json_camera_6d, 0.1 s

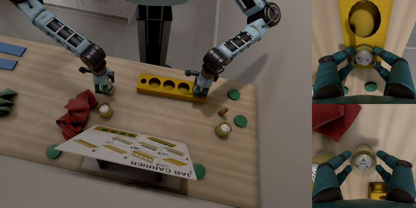R -233 -84 818, -4 39 92, 17 -91 39, 52, tips 19 -34 131, 19 34 131, -19 34 131, -19 -35 131. L 206 -73 829, -4 39 92, 17 -90 39, 38, tips 19 27 130, 19 -27 131, -19 -27 131, -19 27 131. Base. Camera 1648, 4 -39 -92
{"right": {"position": [-0.233, -0.084, 0.818], "rotation": [-0.985, -0.170, 0.029, 0.167, -0.906, 0.388], "gripper": 0.052, "thumb": [0.019, -0.034, 0.131], "index": [0.019, 0.034, 0.131], "middle": [-0.019, 0.034, 0.131], "ring": [-0.019, -0.035, 0.131]}, "left": {"position": [0.206, -0.073, 0.829], "rotation": [-0.984, -0.174, 0.030, 0.171, -0.904, 0.391], "gripper": 0.038, "thumb": [0.019, 0.027, 0.130], "index": [0.019, -0.027, 0.131], "middle": [-0.019, -0.027, 0.131], "ring": [-0.019, 0.027, 0.131]}, "base": [0.000, 0.000, 0.000]}

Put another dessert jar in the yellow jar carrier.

{"right": {"position": [-0.232, -0.084, 0.818], "rotation": [-0.985, -0.170, 0.028, 0.167, -0.906, 0.388], "gripper": 0.025, "thumb": [0.019, -0.022, 0.131], "index": [0.019, 0.022, 0.131], "middle": [-0.019, 0.022, 0.131], "ring": [-0.019, -0.023, 0.131]}, "left": {"position": [0.207, -0.072, 0.830], "rotation": [-0.984, -0.173, 0.030, 0.171, -0.905, 0.390], "gripper": 0.039, "thumb": [0.019, 0.029, 0.130], "index": [0.019, -0.029, 0.131], "middle": [-0.019, -0.029, 0.131], "ring": [-0.019, 0.029, 0.131]}, "base": [0.000, 0.000, 0.000]}
